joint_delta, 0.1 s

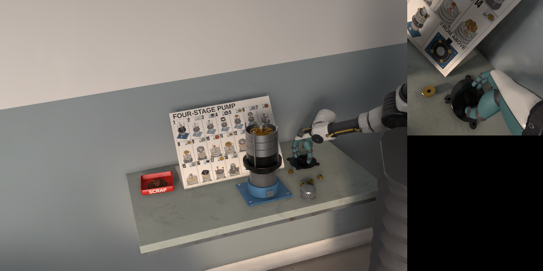R joints 8 35 50 16 -33 36, 387 -616 23, 0 0 -100, 72 -70 0, 52, tips 15 13 124, 24 80 125, 6 80 125, -10 40 66, -22 39 59. Torso joints 446. Base. Camera 247 947 880, 31 -85 -43, -95 -30 -9

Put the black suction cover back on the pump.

R500500500500500500499t500502500i500497500m500497500r500500499l500500500 B500500500
